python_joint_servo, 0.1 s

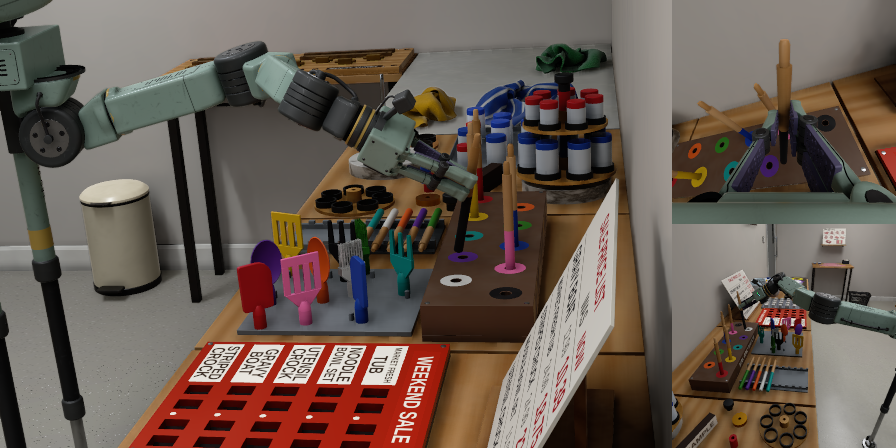R joints -6 103 92 77 134 74 -58, 937 -334 203, 86 -2 -52, -20 -94 -29, 13. Torso joints 597. Base. Camera 948 -1878 655, -12 94 -31, 99 10 -8
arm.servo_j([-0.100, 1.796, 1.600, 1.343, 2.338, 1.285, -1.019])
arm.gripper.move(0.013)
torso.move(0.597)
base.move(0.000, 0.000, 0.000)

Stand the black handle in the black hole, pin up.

arm.servo_j([0.015, 1.733, 1.622, 1.191, 2.531, 1.165, -1.253])
arm.gripper.move(0.000)
